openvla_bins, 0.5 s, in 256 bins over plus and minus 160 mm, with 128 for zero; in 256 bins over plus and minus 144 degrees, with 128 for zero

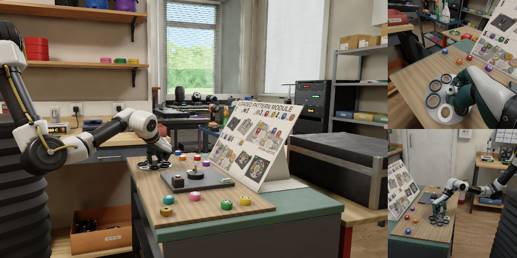R -154 124 1113, -30 83 47, 76 -8 64, 10, tips 15 29 124, 16 65 125, 6 44 72, -10 40 63, -21 39 57. Base. Camera 317, 1 -99 -14

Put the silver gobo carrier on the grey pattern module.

142 102 107 128 139 130 0 128 129 128 128 128 128 128 128 125 128 128 125 128 128 126 128 128 128
